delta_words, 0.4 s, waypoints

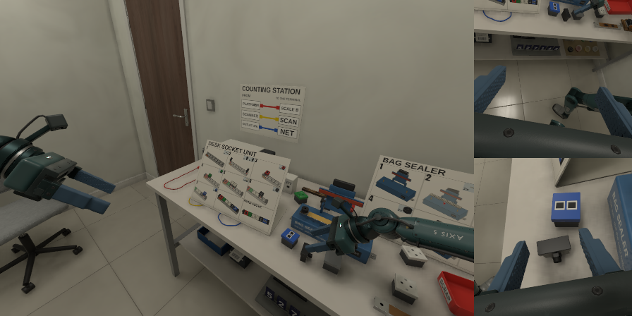R 239 481 437, -61 69 38, 53 0 85, 62. L -263 222 311, 72 66 22, 48 -24 -84, 110. Base. Camera 564, 0 41 91, 100 0 0

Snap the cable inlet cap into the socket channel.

R left 14 down 35 away 2 tipaway 0 L right 0
